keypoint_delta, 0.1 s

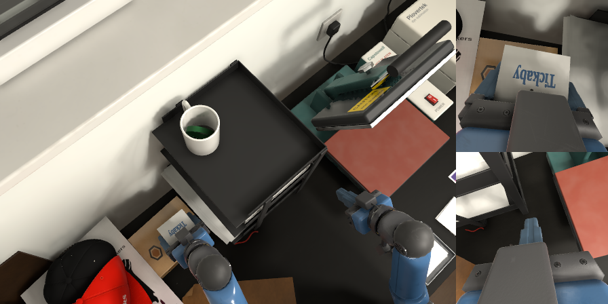R 292 973 250, -39 71 59, 83 0 55, 0. L -130 1055 178, -46 71 53, 76 0 65, 85. Camera 1891, 0 94 35, 100 0 0

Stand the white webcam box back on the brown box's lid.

R500499500 L499514507505497508491497496
